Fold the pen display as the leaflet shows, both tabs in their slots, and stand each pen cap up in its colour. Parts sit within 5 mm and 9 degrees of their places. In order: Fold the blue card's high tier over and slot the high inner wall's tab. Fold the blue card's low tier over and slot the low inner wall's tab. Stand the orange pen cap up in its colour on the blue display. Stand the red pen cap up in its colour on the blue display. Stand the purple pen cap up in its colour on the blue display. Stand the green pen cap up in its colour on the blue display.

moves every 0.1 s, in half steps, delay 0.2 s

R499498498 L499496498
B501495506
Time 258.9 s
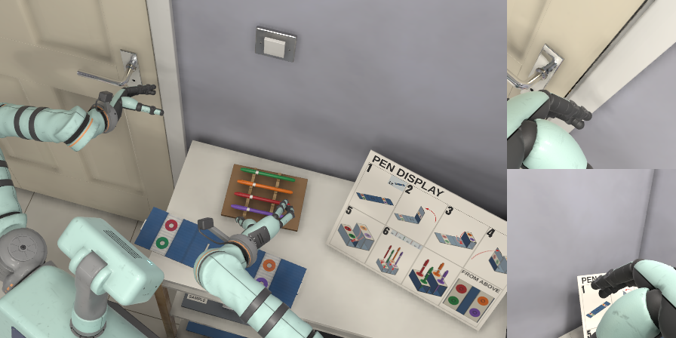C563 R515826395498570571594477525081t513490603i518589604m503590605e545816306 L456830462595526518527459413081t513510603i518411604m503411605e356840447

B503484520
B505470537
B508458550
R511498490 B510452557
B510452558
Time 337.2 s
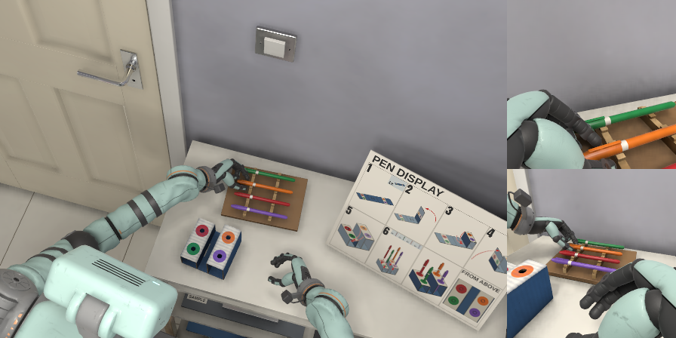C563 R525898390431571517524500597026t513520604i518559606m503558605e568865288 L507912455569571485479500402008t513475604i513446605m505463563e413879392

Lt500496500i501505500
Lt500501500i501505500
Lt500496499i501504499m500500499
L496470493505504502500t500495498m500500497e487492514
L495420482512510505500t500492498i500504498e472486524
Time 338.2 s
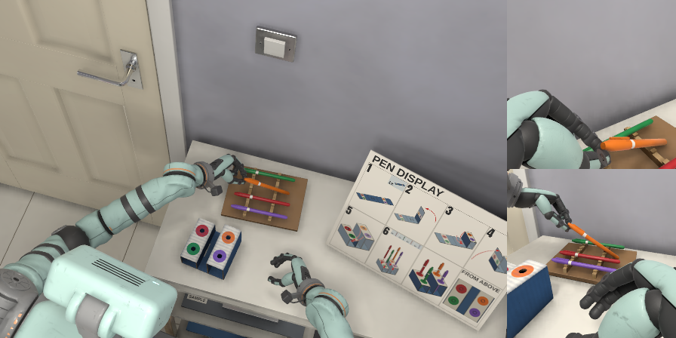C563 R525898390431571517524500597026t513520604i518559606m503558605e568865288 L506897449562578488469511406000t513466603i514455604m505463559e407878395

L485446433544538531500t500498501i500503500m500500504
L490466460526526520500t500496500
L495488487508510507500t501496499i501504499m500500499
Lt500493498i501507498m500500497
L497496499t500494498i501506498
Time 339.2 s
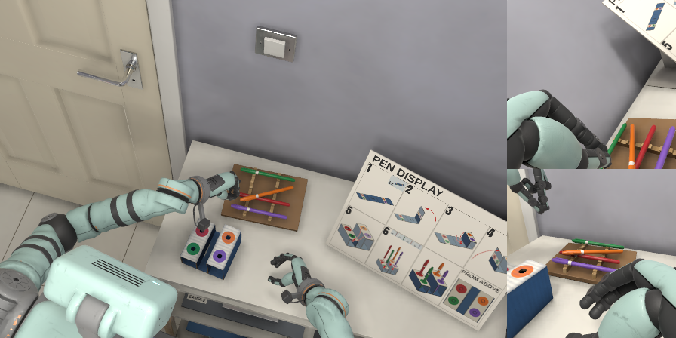C563 R525898390431571517524500597026t513520604i518559606m503558605e568865288 L501881431535593508432531433000t512467605i514459605m505463559e401874400

Lt501494498i501503499
Lt501495498i501502499
Lt500496499i500501500
Lm500500501
hold
Lt501494498i501504499m500500499
Lm500500498
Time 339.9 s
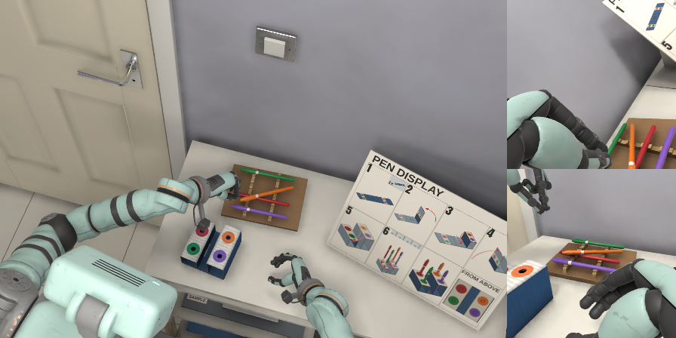C563 R525898390431571517524500597026t513520604i518559606m503558605e568865288 L501881431535593508432531433000t512467605i515458605m505463560e401874400

hold
L497500499499496498500i501504498m500500498
L497510504495476491500t501499499i500499500m500500499
L497520508490456485500t500507500i499492501m500500502
L496524509485448481500t500512500i499487501m500500504
L496524509487446480500t500512500i498489500e528532454
L497526508488446481500e521514475
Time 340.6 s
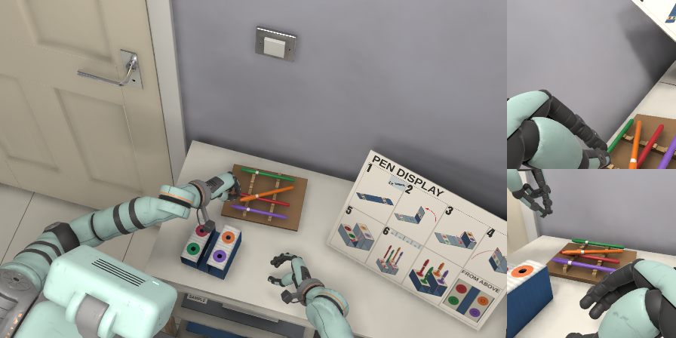C563 R525898390431571517524500597026t513520604i518559606m503558605e568865288 L501884432539592511447532421000t512466604i515455606m505463559e404879395

L497526508487446480500t500503500e519502490
L496524509487446480500e523498497
L498526510486446482500e532502488
L501530511487450484500e542506473
L506530511490458485500t500499500
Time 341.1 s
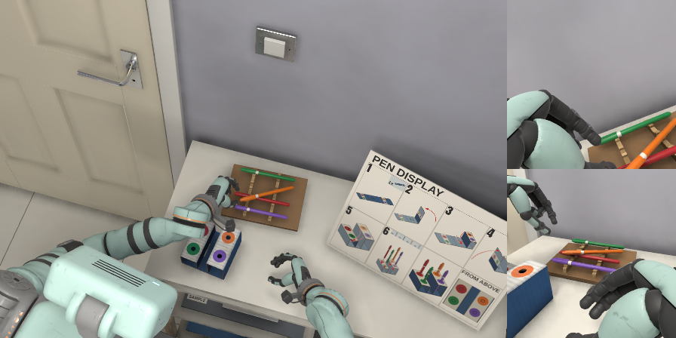C563 R525898390431571517524500597026t513520604i518559606m503558605e568865288 L501891435548586520494526404011t512478604i513444606m505463562e410883388

L510530511495476491500
L511524508
L505512504
hold
hold
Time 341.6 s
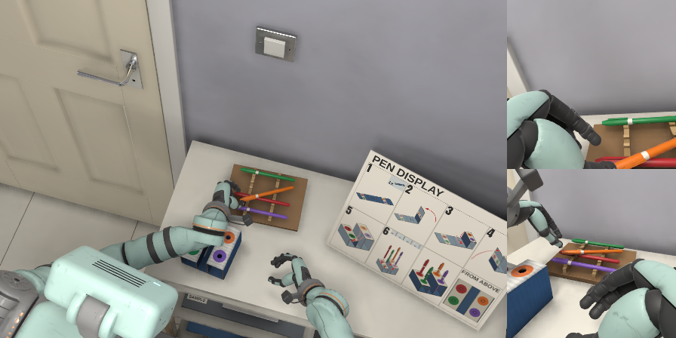C563 R525898389431571517524500597026t513520604i518559606m503558605e568865288 L504900438549582529530516406011t512477604i513444606m505463562e419884383

L499496498
L500500500
L507510505499498498500
L516522510
L516526510500498500500
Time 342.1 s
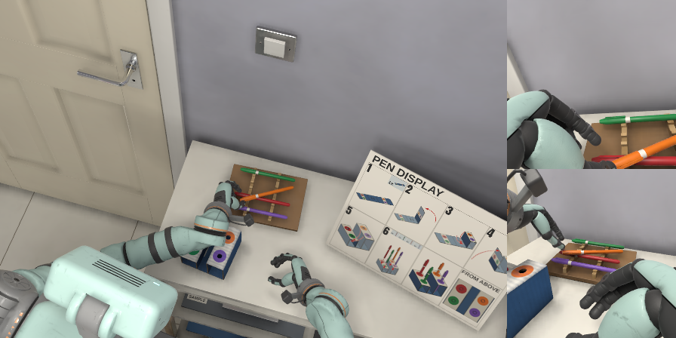C563 R525898390431571517524500597026t513520604i518559606m503558605e568865288 L505901439549582529530516406011t512477604i513444606m505463562e419884383

L511522508
L509514504
L506508503
L501504502
hold
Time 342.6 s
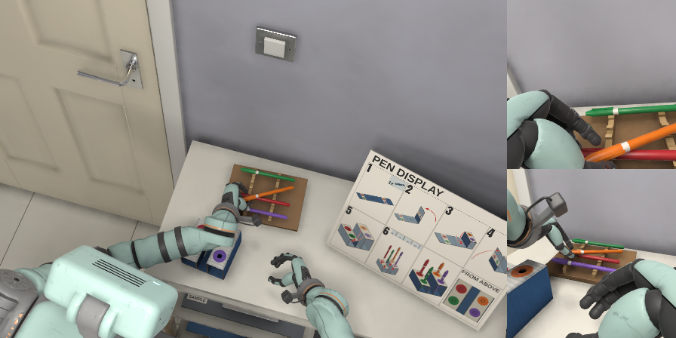C563 R525898390431571517524500597026t513520604i518559606m503558605e568865288 L509908442549582530531515406011t512477604i513444606m505463562e423882383

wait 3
Lt500498500i500504500
Lt500495500i500506500
Li500506500
Lt500496500i500506500
Lt500496500i501507500
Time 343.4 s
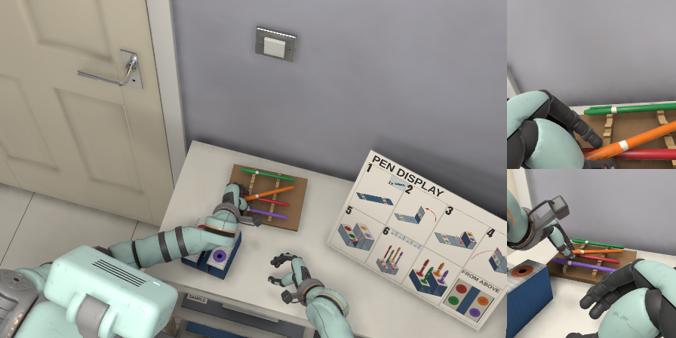C563 R525898390431571517524500597026t513520604i518559606m503558605e568865288 L509909442549582530531515406006t512474604i513448606m505463562e424881384

Lt500496500i501507499
Lt500499500i501505499
Lt500495498i501508497m500500499
Lt501495498i501506498m500500497
hold
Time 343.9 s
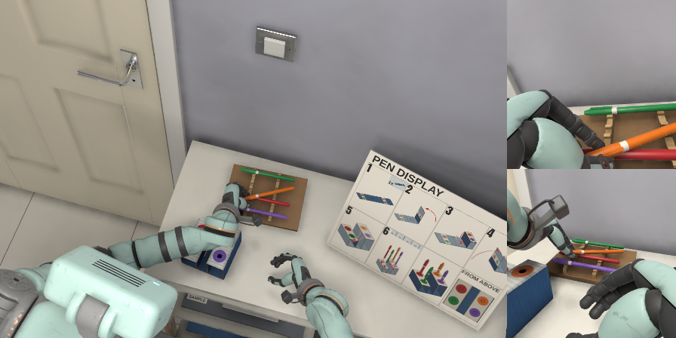C563 R525898390431571517524500597026t513520604i518559606m503558605e568865288 L509908442549582530531515406002t512472605i513452607m505463562e424881384

Lm500500497
Lm500500498
hold
L499496498
L499488498
L496476497500502500500
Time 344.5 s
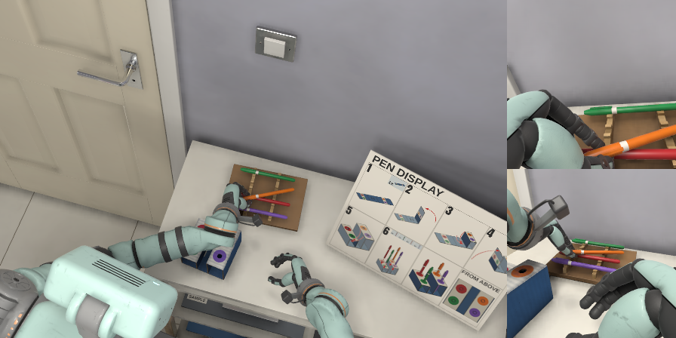C563 R525898390431571517524500597026t513520604i518559606m503558605e568865288 L509908442549582530531515406001t513472604i514452606m505463558e424881384

L494446492505508506500e495494512
L493418486511514512500e493492517
L490420472517526525500e483494520
L484438461525538534500
L483448455528542537500
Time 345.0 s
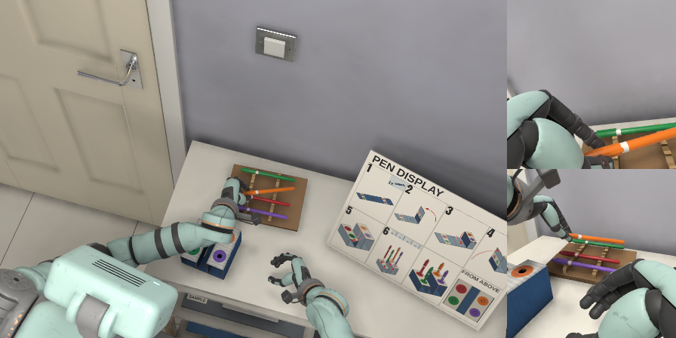C563 R525898390431571517524500597026t513520604i518559606m503558605e568865288 L508895439545584531522523405001t513472604i514452606m505463558e422881385

L483452455529542539500
L483454455528544540500t501495499i501506498m500500499e469480536
L483454455528544540500t501494499i501507498m500500498e472474542
L485456458528544540500e477468542
L485462463528544540500t501494498e479464542
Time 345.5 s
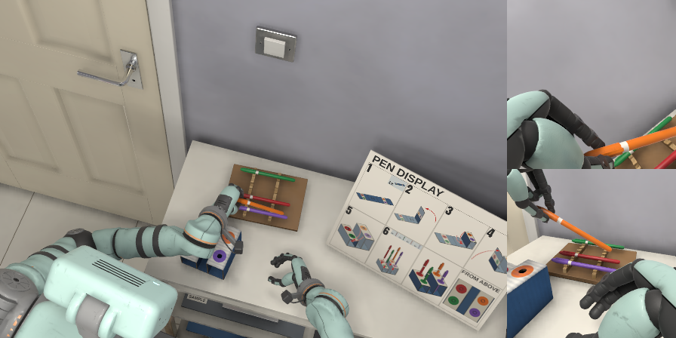C563 R525898390431571517524500597026t513520604i518559606m503558605e568865288 L504883428529588538477545414001t513472604i514452606m505463558e414879393

L487464466528542540500e480458544
L488468468528542540500e482452543
L490472472528544540500e484446542
L490476476528544540500e485442544
L491480478528542540500e487440540
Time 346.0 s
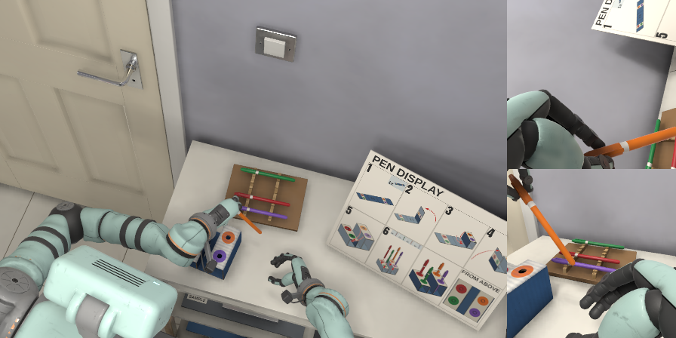C563 R525898390431571517524500597026t513520604i518559606m503558605e568865288 L500872418514582555425545452001t513472604i514453606m505463556e408868404

L490480481527542538500e490436537
L490478481527542538500
L489482479527542538500
L492494484520532530500
L494508489513520520500
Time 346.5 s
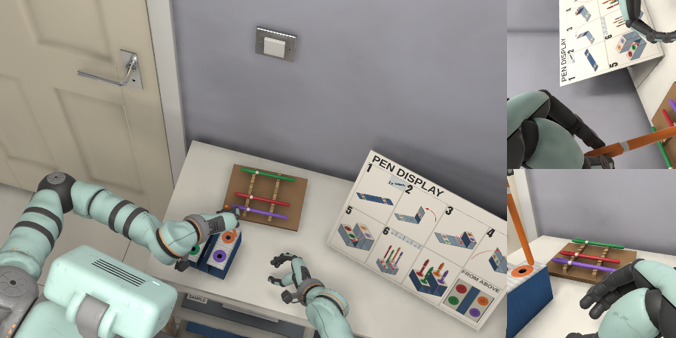C563 R525898390431571517524500597026t513520604i518559606m503558605e568865288 L497867413512568572402519498001t513472604i514453606m505463556e405852415

L496508493506512511500t501496499i500504498
hold
L497496499t502496499m500500501
Lt502495499
hold
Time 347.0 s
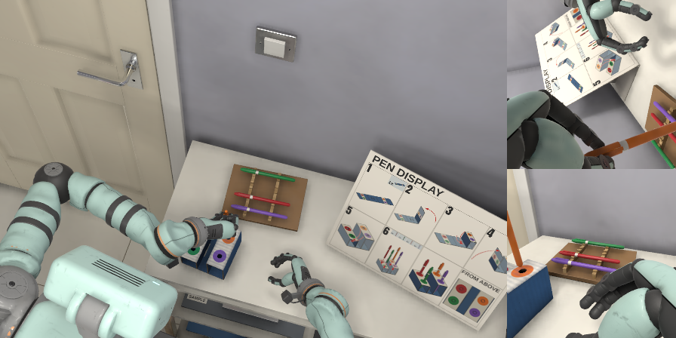C563 R525898390431571517524500597026t513520604i518559606m503558605e568865288 L497868411514564576401505514002t513472604i513453606m505463556e404845417

L497500499
L499506498
L499506498
L497506499
L497508499t500495499
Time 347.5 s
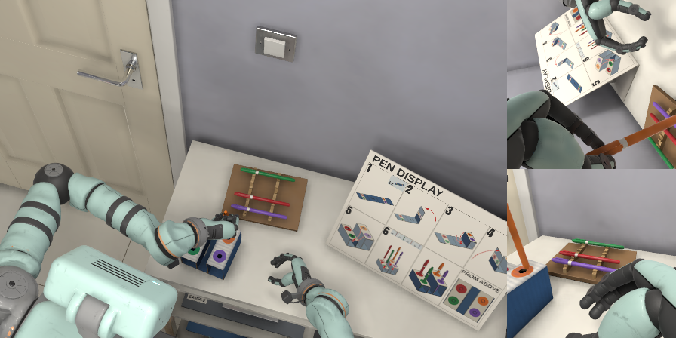C563 R525898390431571517524500597026t513520604i518559606m503558605e568865288 L497869411514564576401505514001t514472604i513452606m505463557e404846417

L497508499
hold
hold
Lt499499499i500504499
hold
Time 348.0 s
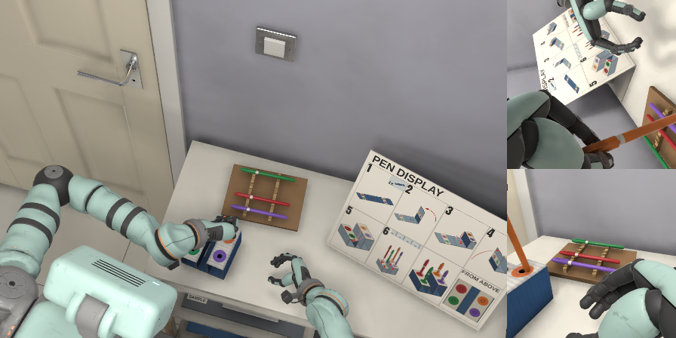C563 R525898390431571517524500597026t513520604i518559606m503558605e568865288 L497871411514564576401505514000t514469604i514455605m505463557e404847417

hold
Li500502500
L496498497t500498500i500501500
hold
hold
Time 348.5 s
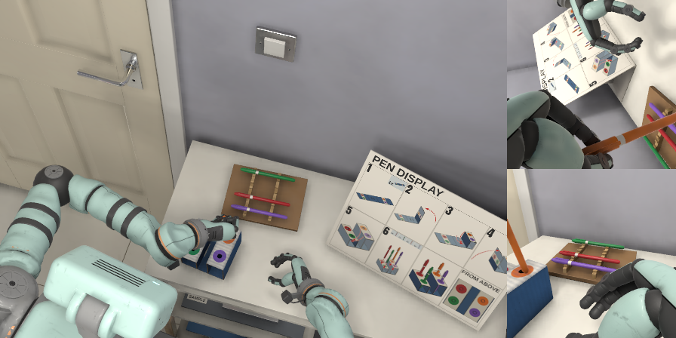C563 R525898390431571517524500597026t513520604i518559606m503558605e568865288 L497871411514564576401505514000t513470603i514457605m505463557e404847417

Lt501497499i500502499
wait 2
L497488499
L497480499
Lt499499500i500502500
Li500503500
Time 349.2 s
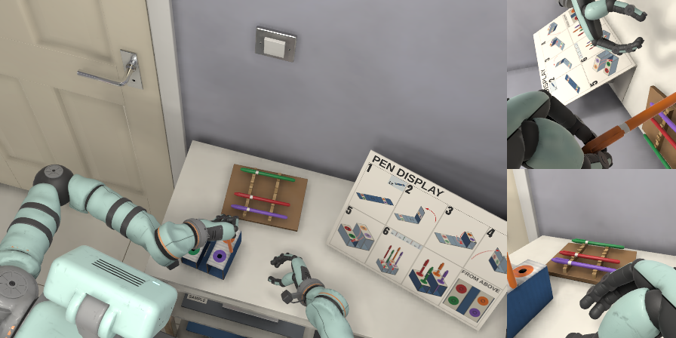C563 R525898390431571517524500597026t513520604i518559606m503558605e568865288 L497870411514564576401505514000t513468603i514457604m505463557e404847417

Lt499499501i500501500m500500505
Lt500498501
Lt500497501
R494492501502502504500 Lt500495500
R480478508505504513500 Lt500497499i500499500
